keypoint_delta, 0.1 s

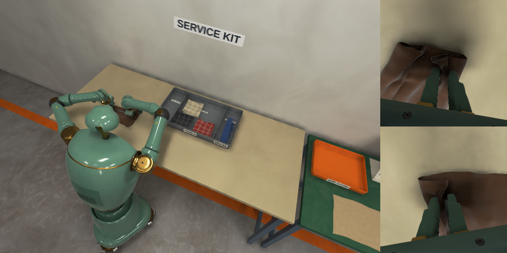R -348 1255 1102, -1 93 36, -21 35 -91, 14. L -511 1254 1148, 11 93 34, 22 -36 91, 14. Base. Camera 1287, 5 78 62, 100 -7 0

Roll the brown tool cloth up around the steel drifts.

R499498501498507488498503487 L500498500498508485500502492 B500500500
